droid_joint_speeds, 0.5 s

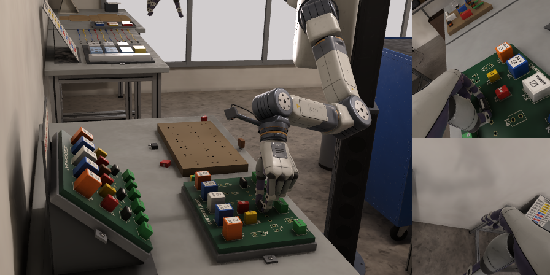R joints 114 27 -97 92 -102 78 -112, 613 -67 327, 0 0 -100, 100 0 0, 96, tips 15 -12 123, 21 106 124, 4 106 125, -13 107 122, -28 104 102. L joints -24 40 63 88 11 -83 67, 176 812 41, 16 9 -98, 41 -91 -2, 10, tips 15 -30 124, 15 -66 125, 6 -45 62, -10 -42 56, -22 -42 51. Torso joints 727. Base. Camera 149 1815 554, 14 -93 -35, -99 -17 4

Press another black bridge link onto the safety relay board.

[0.00, 0.02, 0.00, 0.02, 0.00, 0.00, 0.00, 0.00, 0.000, 0.000, 0.000, 0.000, 0.000, 0.000, 0.000, 0.000, 0.000, 0.000, 0.000, 0.000, 0.000, 0.000, 0.000, -0.01, 0.01, 0.04, 0.07, 0.01, -0.07, -0.02, 1.00, -0.002, 0.005, 0.002, 0.001, -0.005, 0.002, 0.000, 0.000, 0.000, 0.000, 0.000, 0.000, 0.000, 0.000, 0.000, 0.000, 0.000, 0.000, 0.000]
